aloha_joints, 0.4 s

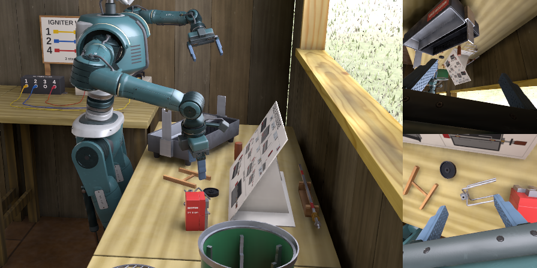R joints 69 88 -83 86 -73 73 -27, 382 -511 138, 7 27 -96, 36 -90 -23, 82. L joints 54 102 -49 120 -46 59 -67, 377 315 328, 34 -65 -68, 94 28 20, 110. Torso joints 494. Base. Camera 454 -1942 705, -4 95 -31, 100 5 2
[0.949, 1.774, -0.856, 2.086, -0.809, 1.022, -1.169, 1.00, 1.206, 1.539, -1.454, 1.505, -1.272, 1.275, -0.480, 0.75, 0.494, 0.000, 0.000, 0.000]

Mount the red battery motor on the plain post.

[0.949, 1.774, -0.857, 2.086, -0.809, 1.021, -1.171, 1.00, 1.292, 1.389, -1.495, 1.264, -1.480, 1.515, -0.371, 0.75, 0.495, 0.000, 0.000, 0.000]
